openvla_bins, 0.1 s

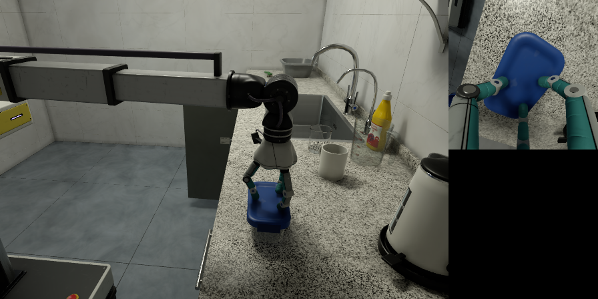R 114 110 688, 0 91 43, 99 5 -10, 58, tips 0 -37 146, 32 18 146, -32 18 147. Camera 1305, 0 -90 -43

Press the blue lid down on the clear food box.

128 128 128 128 128 128 104 128 128 128 128 128 128 128 128 128
